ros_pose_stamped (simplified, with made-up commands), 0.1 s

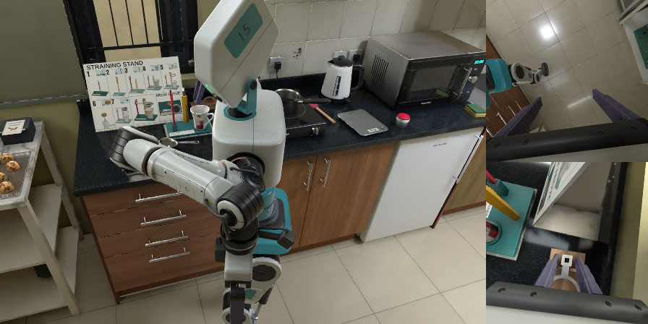R 311 -735 945, 28 13 -95, 39 -92 -1, 42. L 55 520 1172, 0 0 -100, 0 100 0, 128. Base. Camera 55 937 1850, 0 -79 -62, -100 -2 3
right_pose: {position: {x: 0.3109, y: -0.7348, z: 0.9449}, orientation: {x: -0.968, y: -0.198, z: -0.152, w: 0.035}}
right_gripper: {position: 0.0416}
left_pose: {position: {x: 0.0554, y: 0.5203, z: 1.1725}, orientation: {x: 0.000, y: -1.000, z: 0.000, w: 0.000}}
left_gripper: {position: 0.1280}
base: {forward: 0.0000, left: 0.0000, turn_left: 0.000}

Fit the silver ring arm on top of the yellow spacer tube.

right_pose: {position: {x: 0.3108, y: -0.7348, z: 0.9329}, orientation: {x: -0.967, y: -0.197, z: -0.155, w: 0.032}}
left_pose: {position: {x: 0.0553, y: 0.5204, z: 1.1724}, orientation: {x: 0.000, y: -1.000, z: 0.000, w: 0.000}}
